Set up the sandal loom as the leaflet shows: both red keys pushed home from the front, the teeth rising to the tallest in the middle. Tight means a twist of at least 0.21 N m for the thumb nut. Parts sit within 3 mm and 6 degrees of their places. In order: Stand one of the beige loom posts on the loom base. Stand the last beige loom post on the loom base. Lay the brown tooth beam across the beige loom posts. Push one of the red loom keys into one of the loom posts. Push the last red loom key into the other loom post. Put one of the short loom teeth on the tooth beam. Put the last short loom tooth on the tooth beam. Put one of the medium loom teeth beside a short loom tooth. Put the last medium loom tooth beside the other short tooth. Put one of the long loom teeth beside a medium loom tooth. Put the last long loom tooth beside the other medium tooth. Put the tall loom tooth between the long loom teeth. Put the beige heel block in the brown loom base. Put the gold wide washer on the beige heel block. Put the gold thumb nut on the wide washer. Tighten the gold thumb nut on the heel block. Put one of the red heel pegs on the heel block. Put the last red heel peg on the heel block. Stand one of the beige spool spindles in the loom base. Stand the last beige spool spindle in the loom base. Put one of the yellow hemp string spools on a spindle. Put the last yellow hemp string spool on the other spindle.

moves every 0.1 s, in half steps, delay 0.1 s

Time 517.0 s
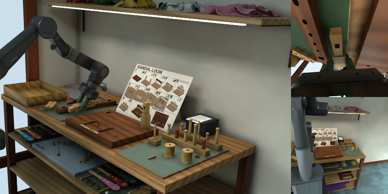C515 R419643710453588489567527431034e383536677

R524474508564498505500
R524476508563500499500
R525476506562502494500
R527478508560506487500
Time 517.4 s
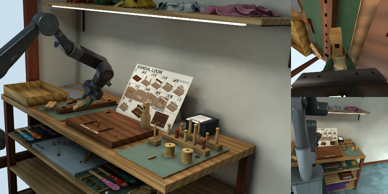C515 R425638712449582527567557452034e388531665

R530476507558510483500
R530476507555514476500
R531478506550520470500
R533480502545524464500
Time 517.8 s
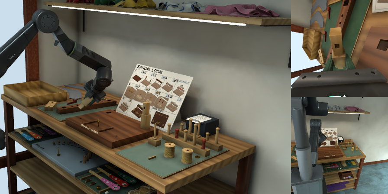C515 R431634714461568563572564475034e391527655

R534480501539528462500
R537482500531532458500
R538482499522536457500
R541486496514540458500
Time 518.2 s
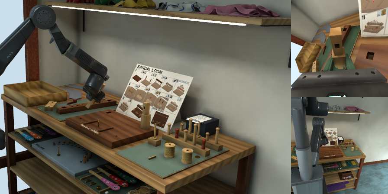C515 R439630715494552585584549476034e390522647

R540488493506542459500
R539492492496542462500
R540496490487542468500
R538500489481540476500
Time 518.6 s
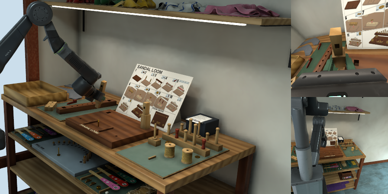C515 R449627713534544583584525452034e388518644

R537506488477536480500
R528508489478528489500
R520508490482520494500
R516506495
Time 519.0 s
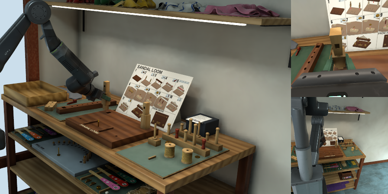C515 R457629711560548564571505430034e386517646

R512506497
R508504499
hold
hold
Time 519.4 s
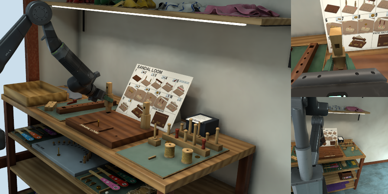C515 R460631710563550559568501427034e387519647

hold
hold
hold
R496496502
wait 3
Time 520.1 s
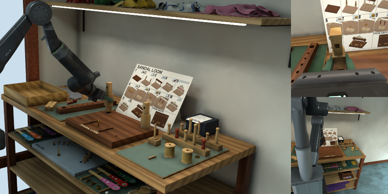C515 R460630710563550559568501427034e387519647

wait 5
R496498502495500504500
R496500505490500510500
R502496504488500513500
R507494500490502510500
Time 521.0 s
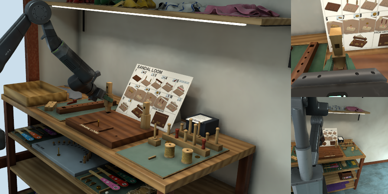C515 R460631711561554558568501427034e385517648

R506494499491504506500
R498502499492502507500
R497506500492502507500
R500504500
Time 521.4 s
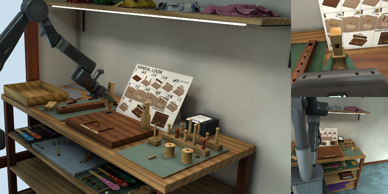C515 R461631711557562554568500427034e380516653

hold
hold
hold
hold
R497502500499498502500
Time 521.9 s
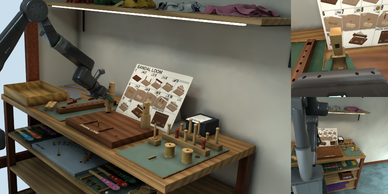C515 R461631711557564552567500426034e379516655

R499506502498498503500
R500508503496500505500
R500506503496500505500
R499504502
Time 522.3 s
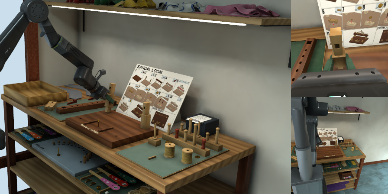C515 R461633712555566551568500427034e379517657

R500502500502500497500
R495506496505500494500
R492504497508500493500
R491502496508498493500
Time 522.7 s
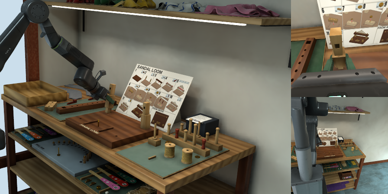C515 R461634712556565551568500426034e380518656

R491502496509498492500
R489504494509498492500
R490504493509498492500
R492506494505500494500
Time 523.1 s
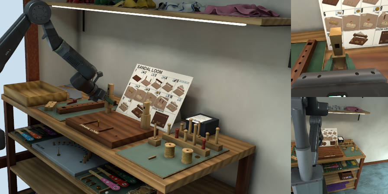C515 R460633711560557556568500426034e385518650

R494510495
R495514496
R498498499499500502500
hold
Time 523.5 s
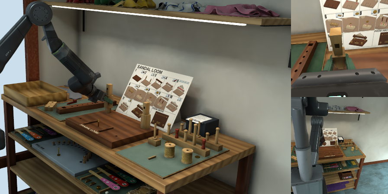C515 R460633710562553557568500426034e387519648

hold
hold
hold
hold
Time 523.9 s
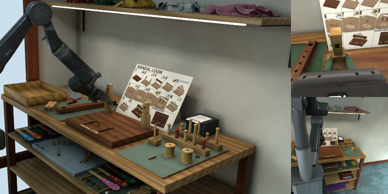C515 R460633710562554557568500426034e386519648

R498488499
R497480500501500498500
R494484501504498495500
R496496499505498494500
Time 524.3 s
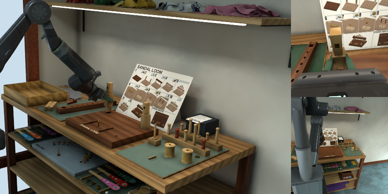C515 R460630710562554557568500427034e385518648

R500500497504500495500
hold
R497498500501500498500
hold
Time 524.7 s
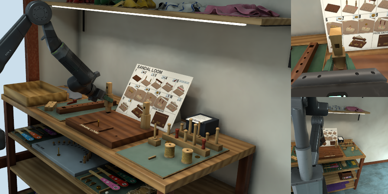C515 R460630710563551559568500427034e386518647

hold
hold
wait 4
R499496502495500506500
R498496503490500513500
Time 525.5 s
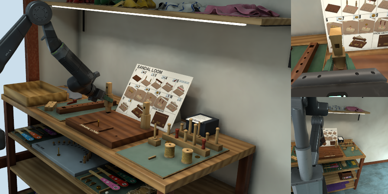C515 R460631710563551559568500427034e387519647

R500494503488500513500
R504492501488502509500
R506492499494502505500
R500502500494502505500
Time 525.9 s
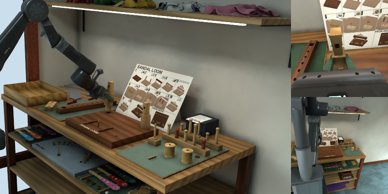C515 R460630711558560555568500427034e381516651

R498508499494502505500
R500504500495502504500
hold
hold
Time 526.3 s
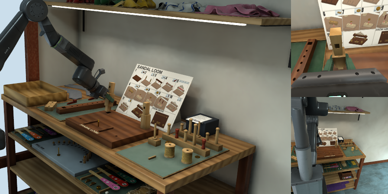C515 R461631711556564552568500427034e379516655

hold
hold
R497502500499500502500
R497506500498500503500
R499508502498500503500
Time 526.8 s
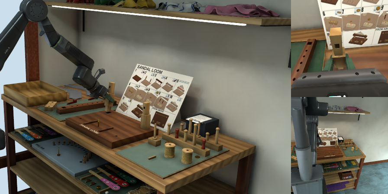C515 R461631711556565552568500426034e379516655

R500508503498500503500
R499506502
R499502502502500497500
R496504499506500495500
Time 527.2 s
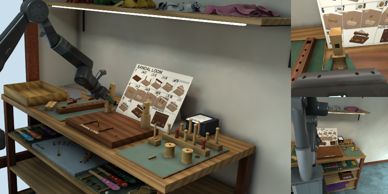C515 R461633712555567551568500426034e379517657

R494502498509500492500
R491502496509498492500
R491502496509498492500
R491504496509498492500
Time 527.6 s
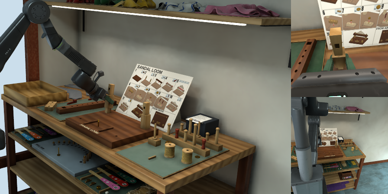C515 R461633711559561554567500426034e383518652

R492504494509500492500
R492506494506500495500
R494510495
R495514496500500500500
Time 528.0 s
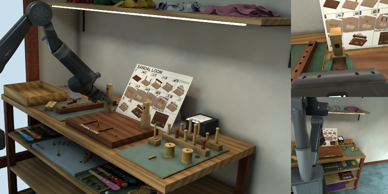C515 R460633710562553557567501426034e387519648

R497498500
hold
hold
R498498499
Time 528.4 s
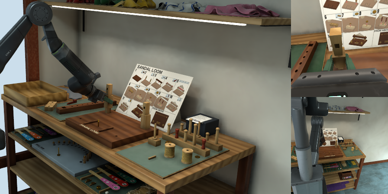C515 R460633710562553557567501426034e387519648

hold
hold
R498488499
R498480499
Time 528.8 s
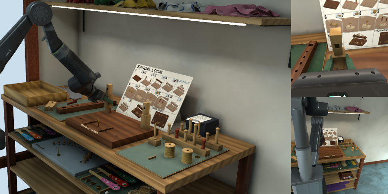C515 R460633710562553557567501426034e387519648

R497484500501498496500
R497496500502498494500
R500500500504500495500
hold
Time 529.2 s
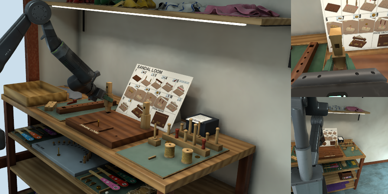C515 R460630710563552558568500427034e386518647

hold
hold
hold
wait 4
R497498500495498506500
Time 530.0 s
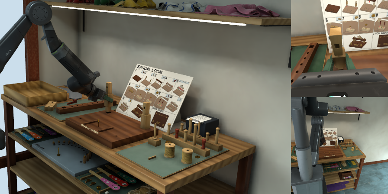C515 R460630710564550559568500427034e387519647

R498498503492498511500
R500494503488500513500
R500498500488502513500
R502496497489504512500
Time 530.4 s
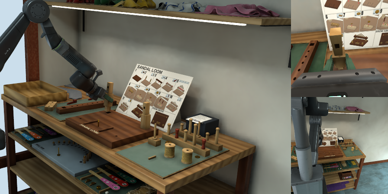C515 R460630711558559556569501428034e383517649

R506496499491504508500
R506498502491502506500
R500504503494502505500
hold
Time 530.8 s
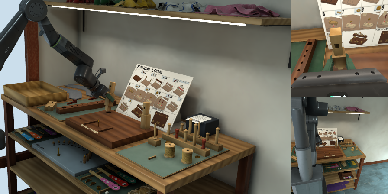C515 R461630711555566551568501427034e378516656

R497502498
hold
hold
R498500499
R498504499
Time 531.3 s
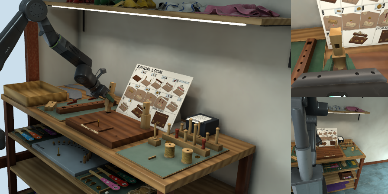C515 R461631711555567551567501426034e378516657

R500506500498498499500
R500508500
R497510500
R496508499505500496500
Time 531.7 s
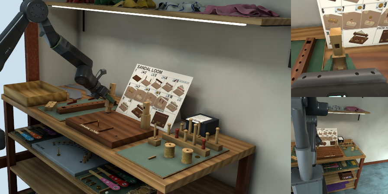C515 R461633711554567550568500427034e379517658

R502504501509500492500
R500502503510498490500
R499500502510498490500
R494502498509500492500
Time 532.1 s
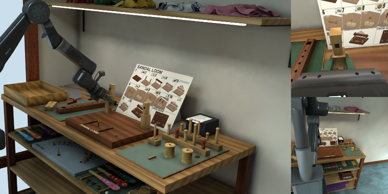C515 R461633712558562554568500427034e383518653

R495502496509500492500
R494504495509498492500
R495504494509500492500
R500498500499500502500
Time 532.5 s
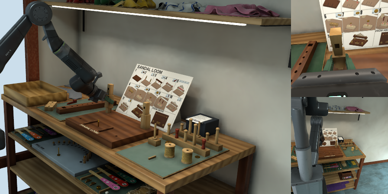C515 R461633711561554558568501427034e387519648

R500500503
hold
hold
hold
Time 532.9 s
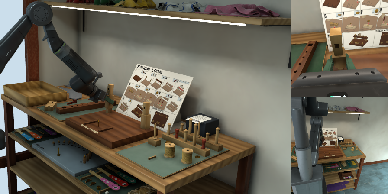C515 R461633711561555557568501427034e387519649

hold
R498486499501500498500
R496476499502500497500
R491482496504500495500
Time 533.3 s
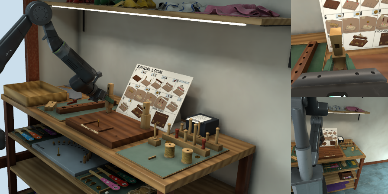C515 R461631711561554558568501427034e386519648

R490494493506500492500
hold
R500498497502500497500
R497498500
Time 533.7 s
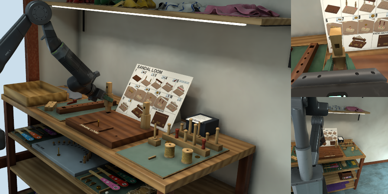C515 R460630710563550559568500427034e386518647

hold
hold
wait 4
R498498503495500506500
R498500506490500513500
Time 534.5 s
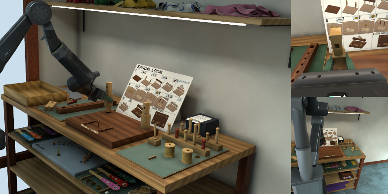C515 R460630710563550559568500427034e387518647

R502496504488500513500
R504494501488502509500
R503494500492502504500
R497502500494502505500
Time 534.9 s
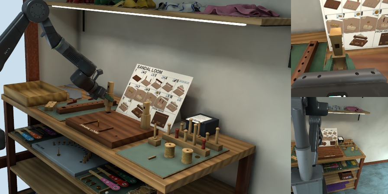C515 R460630711559559555568501427034e382516651

R498506499494502508500
hold
R499500502
R498500499
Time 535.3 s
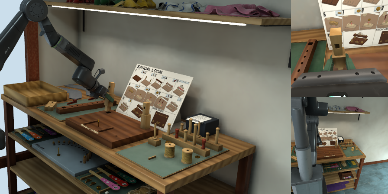C515 R461631711556564553568501426034e379516655

hold
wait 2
R498500499
R498504499496500502500
R499508502
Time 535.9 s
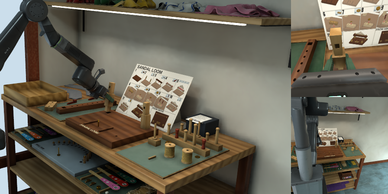C515 R461631711557564552567501426034e379516655

R499508504496500502500
R499506502
R499500502501500498500
R496504499505500496500
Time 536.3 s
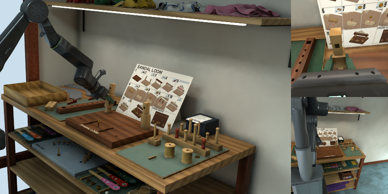C515 R461633712555566551568500426034e379517658

R492506497506498495500
R492502497508498493500
R490502497509498494500
R491502496509498492500
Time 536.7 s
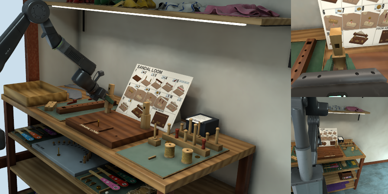C515 R461633711558561553567500426034e382517653

R490504497509498492500
R492504494508500493500
R497498500500500500500
R497498500499500502500
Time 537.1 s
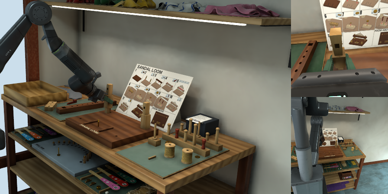C515 R460632710562554557567500426034e386519648

hold
hold
hold
hold
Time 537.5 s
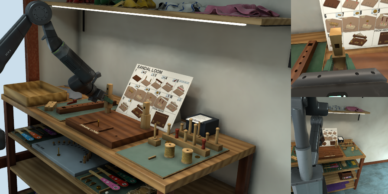C515 R460632711562555556567500426034e386519648

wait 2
R499498502499498502500
R499498502496498505500
R500498503495500506500
R502498504496500505500
